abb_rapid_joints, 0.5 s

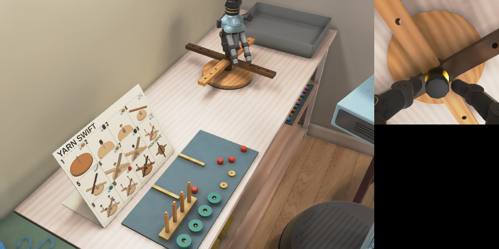R joints 26 56 34 88 -38 48 -135, 805 -41 126, -1 2 -100, -92 38 1, 43, tips 0 -34 176, 30 124 157, 0 32 178, -30 124 157. Torso joints 580. Base. Camera -171 1125 1006, 55 -52 -65, -69 -73 -1
MoveAbsJ [25.8,56.3,34.4,88.4,-37.7,47.8,-134.9], vmax, fine, tool0;
g_MoveTo 42.7;
Set_thumb [0.0,-33.9,175.9];
Set_index [30.3,124.3,157.1];
Set_middle [0.0,32.1,177.9];
Set_ring [-30.3,124.3,156.9];
Set_torso [580.3];
Set_base [0.0,0.0,0.0];

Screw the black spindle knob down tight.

MoveAbsJ [26.8,56.9,36.2,88.4,-39.7,48.7,-142.7], vmax, fine, tool0;
g_MoveTo 14.8;
Set_thumb [0.0,-15.8,171.5];
Set_index [30.3,118.3,162.1];
Set_middle [0.0,7.2,170.7];
Set_ring [-30.3,118.8,161.9];
